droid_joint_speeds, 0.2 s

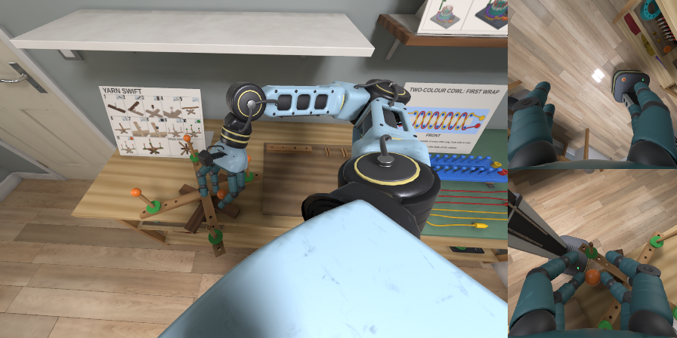R joints 65 72 -61 137 -68 73 -134, 304 -109 268, -16 56 -82, 96 27 0, 36, tips 19 -26 131, 19 26 131, -19 18 133, -19 -18 133. L joints 111 80 -92 83 -89 109 -87, 430 516 344, 0 0 -100, 0 -100 0, 112, tips 19 66 131, 19 -66 131, -19 -66 131, -19 66 131. Torso joints 749. Base. Head -42 55. Camera 107 -48 639, 43 -39 -82, -67 -75 0

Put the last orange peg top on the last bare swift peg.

[-0.08, -0.68, -0.22, -0.23, -0.31, 0.14, -0.11, 0.68, 0.000, 0.000, 0.000, 0.000, 0.000, 0.000, 0.000, 0.000, 0.000, 0.000, 0.000, 0.000, 0.00, 0.01, 0.00, 0.02, 0.00, 0.00, 0.01, 0.00, 0.000, 0.000, 0.000, 0.000, 0.000, 0.000, 0.000, 0.000, 0.000, 0.000, 0.000, 0.000, 0.001, 0.000, 0.000, 0.00, 0.00, 0.00]
